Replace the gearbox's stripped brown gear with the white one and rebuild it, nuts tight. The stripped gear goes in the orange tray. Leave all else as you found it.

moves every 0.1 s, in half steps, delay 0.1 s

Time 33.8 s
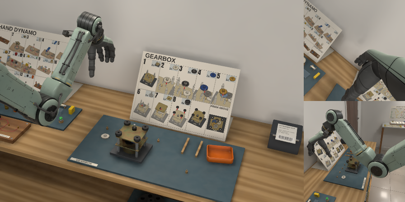C532 R457707642500600500525500597115t519487648i527625649m505626650r484626645e419704555

hold
Rm500498500
Ri497500500m500477498r500488501
Ri495500500m501448482r500451492
Ri493500499m502437455r502431465
Rm502456451r503443438
Rm502482466r504475447
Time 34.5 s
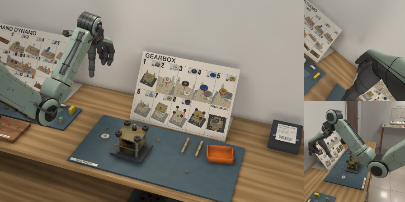C532 R457707642500600500525500597091t519487648i522623649m506570628r483574634e419704555

Rm501496487r501495472
Rm500498492
Ri500501500m500500494
R502502497500502500500t500503501i500497500m500500496
R504502493500504500500t500507501i500493500
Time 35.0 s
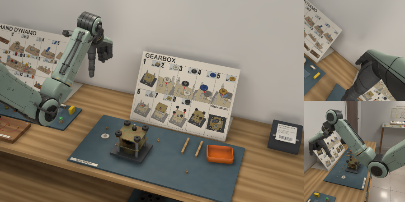C532 R457707642500600500525500597080t520487647i520621650m508552591r487548580e419704555

R509506485500508500500t500510501i500491500
R515510474500512500500t500510500i500491500
R521514464500516500500t500510500i500490500
R529520455500522500500t500510500i500490500
R534524446500528500500t500511500i500490500
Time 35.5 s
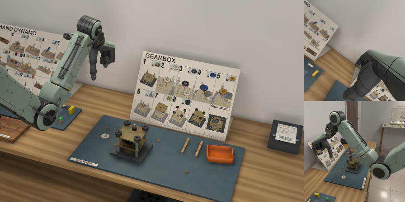C532 R461709636500600500534500594060t520501649i520607650m508553590r487548580e418707551

R538528436500532500500t500511500i500490500
R541530431499534497500t500511500i500489500
R545530429499536497500t500510500i500489500
R545530429500536500500t500510500i500495500
R545530429500536500500t500510500i500495500
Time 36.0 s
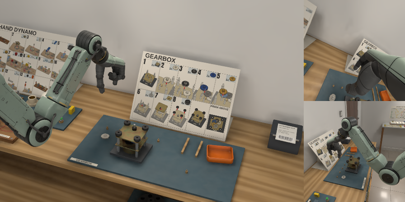C532 R471717618501600501561499579034t520518649i520590650m508553589r487548580e415714539

R545532429498536499500t500504499i500493499r500500499
R545532429498536499500t501520495i503474494m500500497r500500497
R543532428498536499500t499500500i499500500m500500501r500501500
R543530428498536499500t500504500i500499500m500500501r500501500
R544530431499536497500t499492502i498513502r500500501
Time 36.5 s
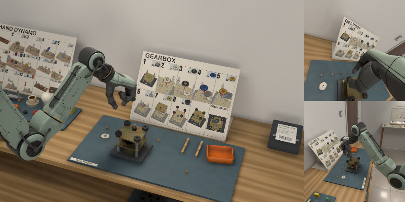C532 R484726598500600501585499553008t520535647i521572647m508552588r487548578e411719528

R544530431499536497500t500496501
R539528437498532499500i499506501
R535526444500528500500
R529520455500524500500
R521516464498518499500
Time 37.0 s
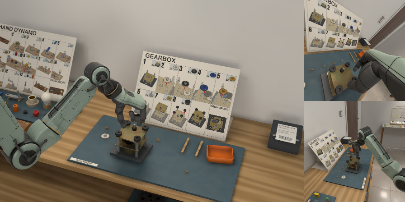C532 R495734579501600501597499524022t519527649i520585650m508552590r487548579e409722521

R515512474498514499500
R509506485498508499500
R505502491498504499500
hold
hold
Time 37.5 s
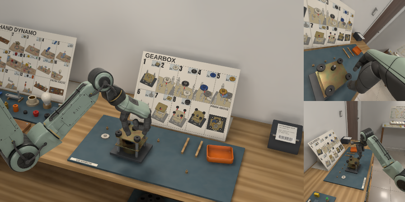C532 R499736573501600500599499512022t519527649i520585650m508552590r487548579e409722520

hold
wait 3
R499502502500498500500t500503500i500498500
R500504504500494500500
R500506504501490498500t501508499i501494499m500500498r500500499
R500508504501490498500t500501500i500497500m500500501r500500501
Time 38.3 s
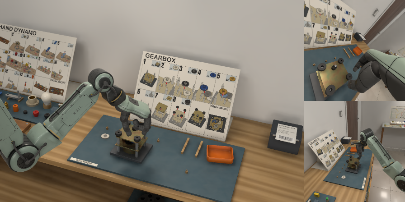C532 R499737574502600500599498516019t519530649i520584650m508552589r487548579e409722519

R501516503500494500500t500504499i500496499m500501500r499500500
R501524503t500498500i500501500m500500501r500500501
R500524500
R500518500t500499501i500501501
Rt500503501i500497501
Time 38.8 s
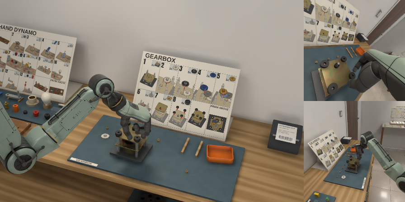C532 R499742574502600500598498519016t520532648i520582650m508552590r487548580e407723518

Rt500504500
R500500500t500505500i501494500
Rt500503499i500496499r500500499
Rt500507498i501492497m500500497r500500497
R498500499500494500500t501511497i502487496m500499496r500500496
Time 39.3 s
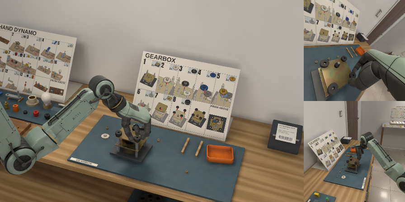C532 R499743574502600500598498519010t520536648i521578650m508552589r487548579e407723518

R498500499500470500500t501513496i502485496m500500496r500500496
R500498500500444500500m500500496r500500496
R500498500502434501500m500500496r500500497
R500500500502432501500m500500496r500500497
R500500500500434500500m500500496r500501497
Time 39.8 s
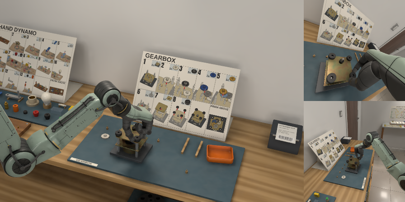C532 R499743574502600501582498558007t520538648i521577650m508552583r487548573e408723515

R500500500500434500500
R500498500502432501500m500500496r500501497
R500498500502432501500
R500500500500432500500
R500500500499432502500m500502499r499501498
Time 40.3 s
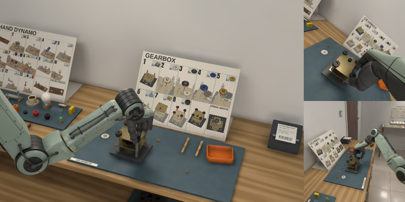C532 R499743574501600502530498595008t520537648i521576650m508552577r487550569e419720514

R500500500499432502500
R501500503500432500500t501510497i502490497m500501499r500501499
R501500503500434500500t500504499i500497499m500499500r501500501
R500498500499444502500t500501500i500501500r501499501
R500498500499492502500t499500500i500501500m500499501
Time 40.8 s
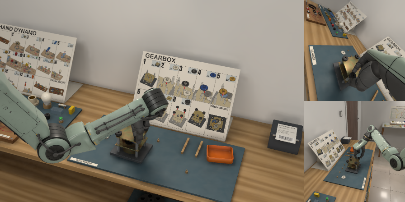C532 R500743574500600502466498594010t520536648i521577650m508553576r487551568e435711518

R499500502500546500500t500499500i500501500
R497500501500570500500i500501500
R497500498500574500500t500499500i499502500
R498500499501574498500
R499500502501572498500i500501500
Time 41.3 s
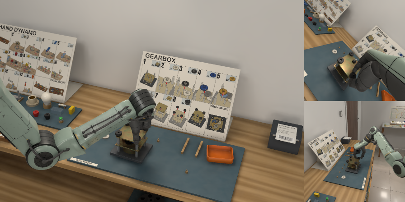C532 R499743574500600502512498599012t519534648i520579650m508553577r487550568e427716516

R499500502500572500500t500499500m500499503r500499503
R500498500498574499500t500498500i500501500m500499507r500499506
R498498499499574497500m500500507r500499507
R497500501499572497500m499502506r500499507
R499500502499570497500m499501504
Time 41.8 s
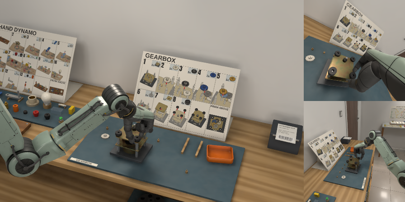C532 R499743574501600501573499568015t519532648i520581650m508552584r487548575e412722514

R501498503501570498500m500500503r500500503
R499500502500570500500m500500503
R500500500498572499500
R500500500498572499500t501499500m500500502
R499500502498572499500t501500500
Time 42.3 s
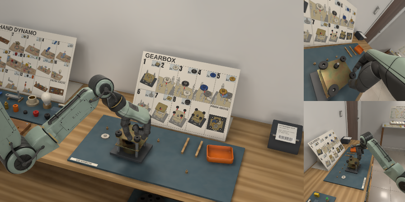C532 R499743574501600501600498507015t519532648i520581650m508553588r487548579e407723518

R501498503498572499500t500504500i500496500m500500501
R501498503497574501500t500504500
R501500503499574502500i500495500
R499500502499566502500t500499500i500499500
R497498501497516501500t500503499i501495498m500500499r500500499
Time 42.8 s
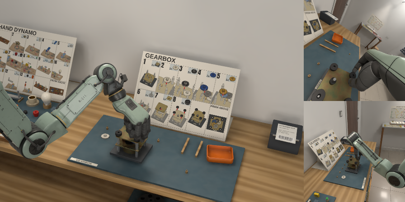C532 R499743574502600500581499441011t520535648i520579650m508552589r487548579e413718531

R498498499497458501500t501509498i502489497m500500496r500500497
R498498496500432500500t501513497i502484496r500500496
R498498499501426498500i502486496m500500496r500500496
R498500499500426500500t499512497i502485496m500500496r500500497
R498498499500426500500m500500496r500500497
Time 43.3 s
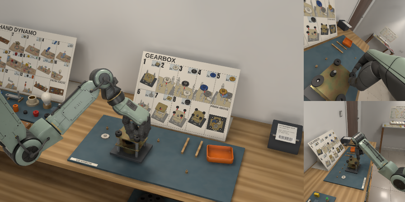C532 R499743574502600499598498480008t521538648i521577650m508553585r487548575e410721525

R500498500501426498500m500500496r500500497
R498500499503426499500m500500496r500501497
R498498499502428501500m500500496r500501497
R501500498500428500500
R501500498501428498500m500501497r499501498
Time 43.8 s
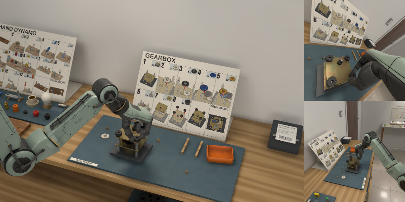C532 R499743574501600500588499547008t520538648i521577650m508553578r487549570e407723516

R500498500503428499500
R500500500502428501500
R503500499502428501500r500502499
R502500501502428501500
R502500501500428500500
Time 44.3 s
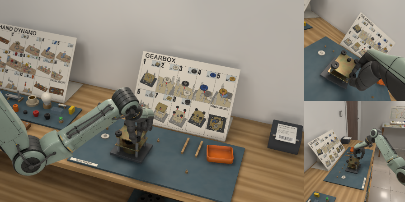C532 R499743574501600502537498593008t520537648i521577650m508554576r486551568e417721514

R502500501499428502500
R502500501499428502500t501511497i502488497
R502500501500428500500t501505499i501495499
R502500501500430500500t499500500i500501500
R499500502499452502500t499499500
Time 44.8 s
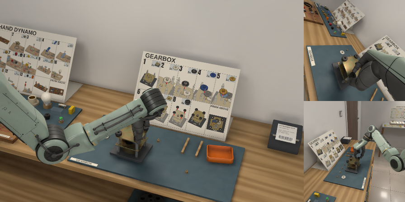C532 R500743574500600502469498595009t521537648i521577650m508554576r486552567e434712518

Ri500501500
Rt500499500
R500498500500500500500t500498500i500502500
hold
R500500500500502500500
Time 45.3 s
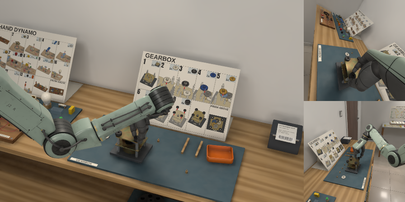C532 R500743574499600502455498589013t520534649i521579650m508554576r486552567e440708520

R498502499500526500500t500499500m500499506r500498505
R498502499500556500500t500499500i500501500m500498509r500499506
R497500498500570500500m500498509r500499506
R498498499500572500500t500499500m500500507r500499506
R500500500500572500500m500501504r500498505
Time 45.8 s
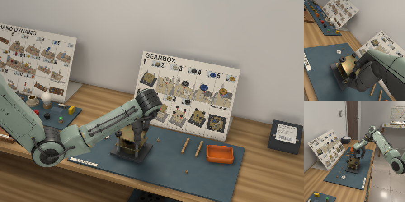C532 R499743574500600502496498600014t520532649i521581650m508551585r486550574e431714517

R499500502500572500500r500498504
R497500501499572497500m500501502
R498500499499572497500
R497500501500570500500r500500501
R499500502498570499500
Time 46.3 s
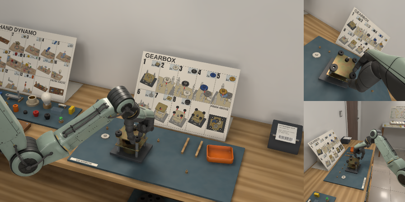C532 R499743574500600502561498579016t520532649i521581650m508553589r486548579e414721514

R499500502499572497500
R499500502499570497500
R499500502498570499500
R499500502498570499500
R499502502500572500500
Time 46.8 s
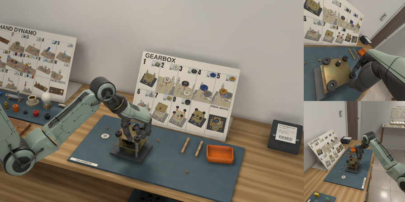C532 R499743574502600501597498523016t520532649i521581650m508553589r486548580e407723516

R499502502499572502500
R501500503497572501500t500504500i500496500
R501500503497572501500t500505500i500495500
R499500502497572501500i500495500
R499500502499570502500t500501499i500497499
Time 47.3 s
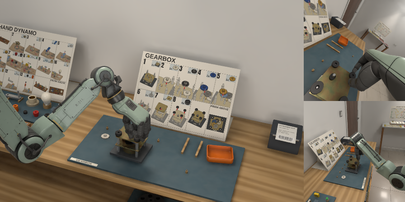C532 R499743574502600500589498455011t520536649i521578650m508553589r486548580e411720527

R499500502499528502500t501506498i501492497m500500498r500501497
R499500502499468502500t501511497i502487496m500500496r500500496
R498498499499434502500t501509498i502489497
R497498498500428500500t501508498m500500496r500500497
R498500499500428500500t501509498i502488497m500500496r500500497
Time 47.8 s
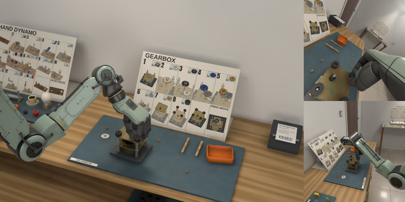C532 R499743574501600499593499464008t520537648i521577650m508553585r486548576e412719528

R498500499500426500500t500511497i502486496m500500496r500500497
R498500499501426498500m500500496r500501497
R498500499503428499500m500500496r500501497
R498498499502428501500m500500497r500501497
R500500500502428501500m500500497r500501497
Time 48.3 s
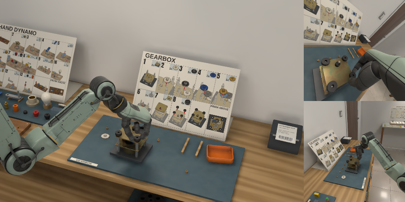C532 R499743574502600500595498532008t520538648i521577650m509553579r486549571e407723517

R500500500502428501500
R498498499502428501500
R500500500502428501500m500501499r500502499
R500500500500428500500
R500498500500428500500
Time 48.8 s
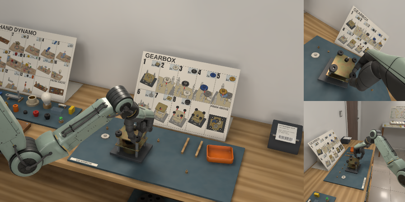C532 R499743574501600501552498585009t519537648i521577650m509554576r486551568e414722514

R500500500502428501500
R500500500501428503500
R500500500499428502500t502511497i502488497
R500500500500428500500t501505499i501494499
R500498500500430500500t499500500i500501500
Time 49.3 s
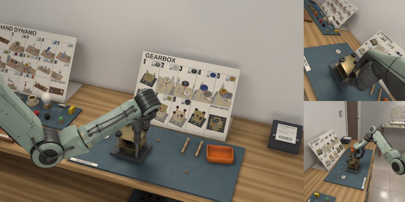C532 R500743574500600502484498599009t519537648i521577650m509554576r486552568e431714517

R500500500499468502500t500499500
R500500500499526502500
R498500499500564500500t500499500i500501500
R497498498501574498500
R498498499501574498500t500499500i500501500
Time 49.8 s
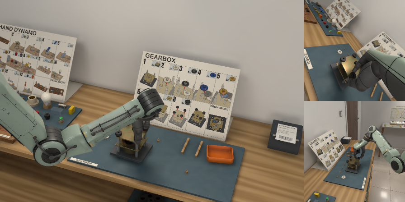C532 R500743574499600501493499600012t519535648i521579650m509554576r486552568e432713517

R499500502500572500500
R499502502500572500500
R500500500499572497500
R500498500499572497500t500499500m500499504r500498504
R497500501499570497500t500498500m500499506r500498505
